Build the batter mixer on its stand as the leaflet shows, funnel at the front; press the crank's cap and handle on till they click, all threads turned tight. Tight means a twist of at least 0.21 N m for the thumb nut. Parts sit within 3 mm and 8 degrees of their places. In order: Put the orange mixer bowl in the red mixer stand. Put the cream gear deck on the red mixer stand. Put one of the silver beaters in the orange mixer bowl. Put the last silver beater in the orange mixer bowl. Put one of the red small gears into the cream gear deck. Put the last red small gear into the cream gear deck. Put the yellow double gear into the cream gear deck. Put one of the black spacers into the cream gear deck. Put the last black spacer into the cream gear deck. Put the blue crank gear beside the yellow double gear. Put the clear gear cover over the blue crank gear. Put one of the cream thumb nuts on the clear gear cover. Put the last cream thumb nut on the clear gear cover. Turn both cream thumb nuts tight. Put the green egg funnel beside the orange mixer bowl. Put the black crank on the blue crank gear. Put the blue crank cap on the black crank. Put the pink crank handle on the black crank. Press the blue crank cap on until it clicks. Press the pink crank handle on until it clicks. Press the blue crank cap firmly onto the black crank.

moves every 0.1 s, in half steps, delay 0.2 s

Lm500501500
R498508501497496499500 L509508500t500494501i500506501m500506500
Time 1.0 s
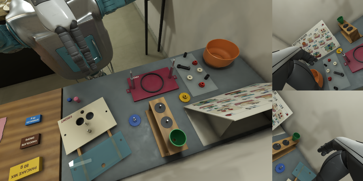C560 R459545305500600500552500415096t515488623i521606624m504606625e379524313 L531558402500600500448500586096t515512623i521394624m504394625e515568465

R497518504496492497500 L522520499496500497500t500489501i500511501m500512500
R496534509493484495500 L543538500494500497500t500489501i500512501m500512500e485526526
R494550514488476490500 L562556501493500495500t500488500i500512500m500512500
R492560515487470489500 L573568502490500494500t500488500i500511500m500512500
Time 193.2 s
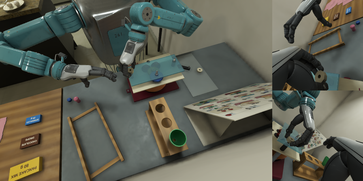C560 R452597316549587492586450487096t515464607i521630607m504631608e344574353 L480603337501600499548500588028t514477624i524434625m506433625e550585389

L553442515500494500500
L582460522500492500500
L598482527500492500500
L604502529503494501500
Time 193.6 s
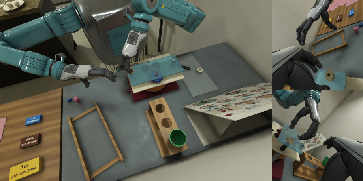C560 R452597316550587492586450487096t515464607i521630607m504631608e344574353 L487592339500600499545501589046t515484624i524423625m506423625e556580392

L604510529503494501500
L603516527500494500500
L603516527499494498500
L602518530502494499500
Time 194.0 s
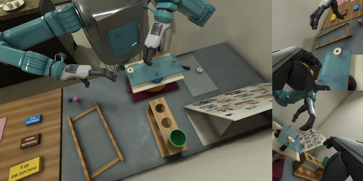C560 R452597316550587492586450487096t515464607i521630607m504631608e344574353 L509592345500600499541501591046t515484624i524423625m506423625e570585406

L601516528502494499500
L601516528502496499500e542508580
L603516527500496500500
L604518529500494500500
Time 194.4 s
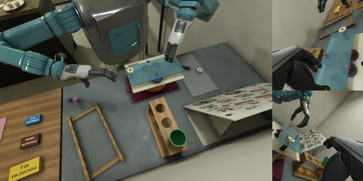C560 R452597316550587492586450487096t515464607i521630607m504631608e344574353 L531596351500600499537501593046t515484624i524423625m506423625e579588422

L604518529502494499500
L601522528502494499500
L598530527500494500500
L592546524500492500500
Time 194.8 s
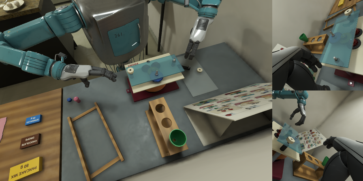C560 R452597316550587492586450487096t515464607i521630607m504631608e344574353 L553600357500600500533500594046t515484624i524423625m506423625e584589438

L582560522500492500500
L567578519502492499500
L553588515501492497500
L534590509499494498500
